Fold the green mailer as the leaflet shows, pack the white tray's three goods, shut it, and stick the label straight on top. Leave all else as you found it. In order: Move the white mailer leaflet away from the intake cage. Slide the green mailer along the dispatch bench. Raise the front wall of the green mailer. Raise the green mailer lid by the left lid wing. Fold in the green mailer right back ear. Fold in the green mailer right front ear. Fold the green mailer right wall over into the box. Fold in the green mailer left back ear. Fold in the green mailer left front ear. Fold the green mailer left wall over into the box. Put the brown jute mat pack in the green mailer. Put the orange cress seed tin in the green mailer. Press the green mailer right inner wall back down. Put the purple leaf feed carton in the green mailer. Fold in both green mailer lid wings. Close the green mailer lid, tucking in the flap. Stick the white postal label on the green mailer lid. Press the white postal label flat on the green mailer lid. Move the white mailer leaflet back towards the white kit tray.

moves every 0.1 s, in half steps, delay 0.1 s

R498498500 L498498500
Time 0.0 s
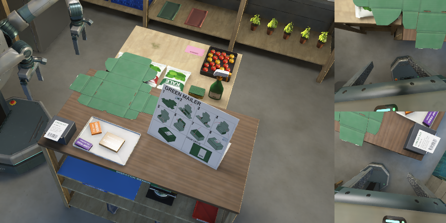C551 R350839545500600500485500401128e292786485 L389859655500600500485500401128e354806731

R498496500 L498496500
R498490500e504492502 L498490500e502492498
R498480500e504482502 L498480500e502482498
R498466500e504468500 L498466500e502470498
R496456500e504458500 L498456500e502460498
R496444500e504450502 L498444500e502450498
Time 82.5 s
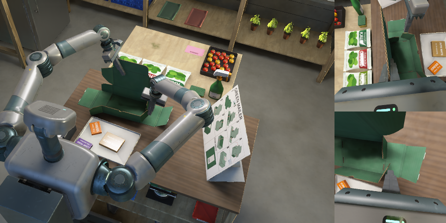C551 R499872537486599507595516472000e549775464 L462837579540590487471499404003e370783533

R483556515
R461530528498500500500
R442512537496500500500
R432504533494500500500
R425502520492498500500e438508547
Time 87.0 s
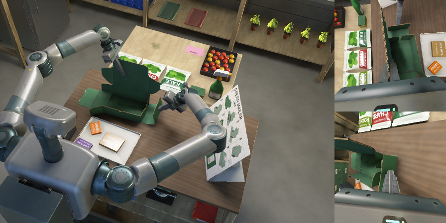C551 R510867545452583529580555476000e565788447 L462837579540590487471499404003e370783533

R451470514495500478500
R457476512495500480500
R470484509
R482490505498500492500
hold
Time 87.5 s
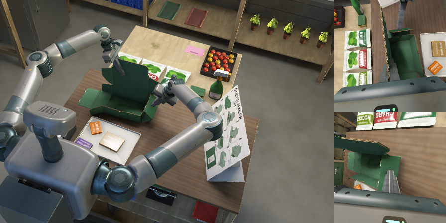C551 R503862547462589526586545475000e559779454 L462837579540591487471499404003e370783533

R496498502
hold
hold
hold
R508506498500502504522
R518510495502502506540
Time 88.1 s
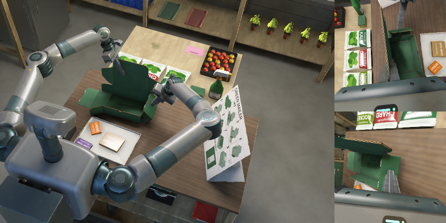C551 R502862548462589526586544475000e559779454 L462837579540591487471499404003e370783533

R528516493502500508536
R530518491502500510528e517528479
R528522493505500518500e521540471
R524526493507500526512
R516528495510500536500
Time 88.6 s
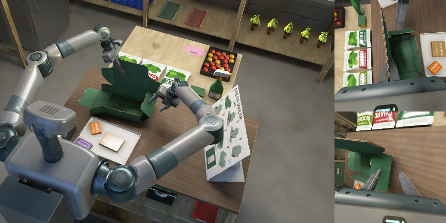C551 R507865546456585528583551475079e563785449 L462837579540591487471499404003e370783533

R506522496512500543500
R492516500514500549500
R480508503517500553490
R468500506517502555500
R462494508517502553492
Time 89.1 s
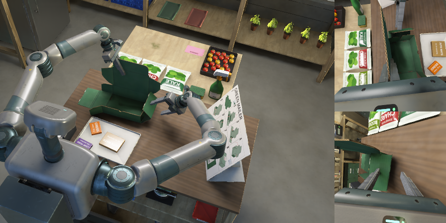C551 R507868546433566534563575481069e566804441 L462837579540590487471498404003e370783533

R456488510510502532500
R451486512502500504500
R449486513493498476500
R451488512488498457500
R457494512485500447500
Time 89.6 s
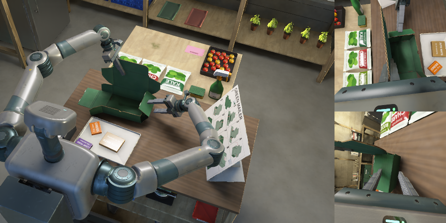C551 R498866548426557536555582483061e564805444 L462837579540590487471498404003e370783533

R461498512485500443500
R464502510483500443500e448378583
R466504510483500441500
R468506510483500441500
R470508509485500443500
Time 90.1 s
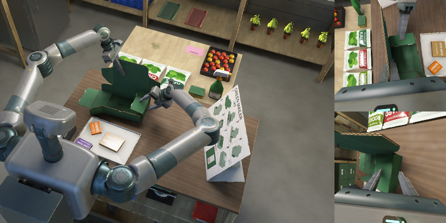C551 R491866550453583528581554476061e555782459 L462837579540590487471499404003e370782533

R480506507488500459500
R490504504493500474500
R498502502
hold
hold
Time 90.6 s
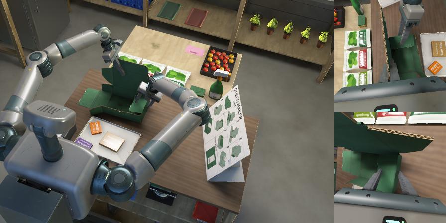C551 R488867551473594523590533473061e546774467 L462837579540591487471499404003e370782533

hold
R500506500497500486500
R500512500493500472497
R500516500488500459500e419462556
R502520500488500455497e407462561
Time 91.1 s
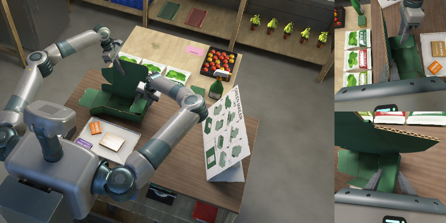C551 R488868551483597520593522472058e541771471 L462837579540591487471499404003e370782533

R506528500490500464500
R510538498495500478493
R516550495498502492500
R520556493500502500485
R518544493500500496500
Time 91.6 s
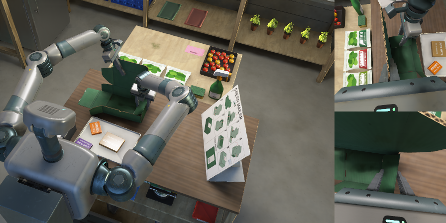C551 R489875551498599515595507471034e533770477 L462837579540591487471499404003e370783533

R516532495498500490493
R518520495495500486500
R518514495495500488473
R516510495
hold
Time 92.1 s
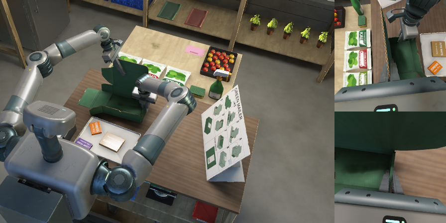C551 R492878550504599513596500471008e531771478 L462837579540590487471499404003e370783533

hold
hold
hold
R502508500
R502516498
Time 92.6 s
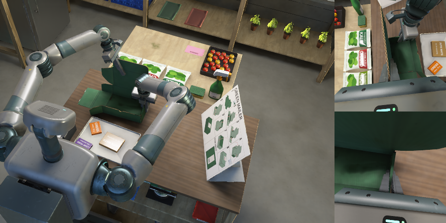C551 R492878550504599513596500471008e531771478 L462837579540590487471499404003e370783533

R502528498
R504538498e506542502
R504548498e504550504
R504558498e504556504
R504568498e500550504
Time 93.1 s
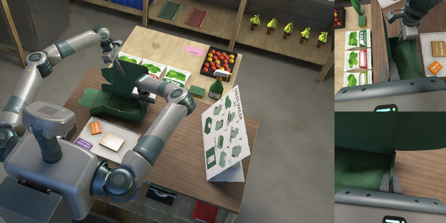C551 R492878550504599514596500471008e532774478 L462837578541590488472500404003e370783533

R506570498e498550506
hold
hold
hold
hold
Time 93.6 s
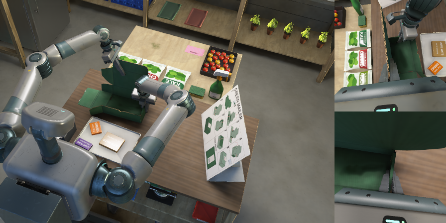C551 R492880550505599515596500471008e532776478 L462837578541590488472500404003e370783533

hold
R504560496
R504564496
hold
hold
hold
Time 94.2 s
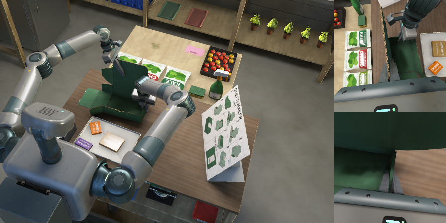C551 R492881551505599515596500471009e532776478 L462837578541590488472500404003e370783533

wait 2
R502542496498500502500
R502526498
R500512500500500500500
R500500502500500500510
R500496502500500500506
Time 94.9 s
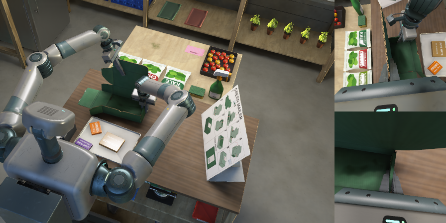C551 R493881551505599515596500472009e532776478 L462837579540590487471499404003e371783533

hold
hold
hold
hold
hold
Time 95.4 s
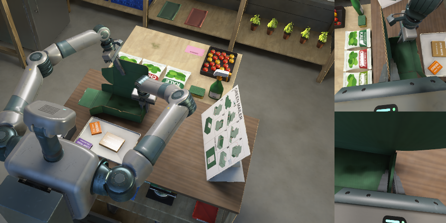C551 R492881551505599515596500472014e532775478 L462837579540590487471499404003e370783533

hold
R506498510520502495500
R509494522541502488500e523498485
R512492531559500483500
R512490535565500481500
